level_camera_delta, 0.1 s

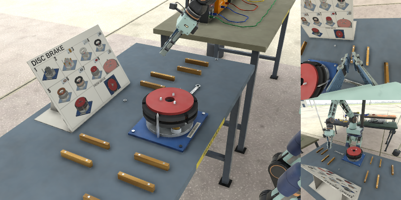R 47 570 1294, -57 82 7, 12 0 99, 12. Base. Camera 758, -1 53 84, 100 3 0

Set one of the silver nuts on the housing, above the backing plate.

R496500449499493500497 B500500500
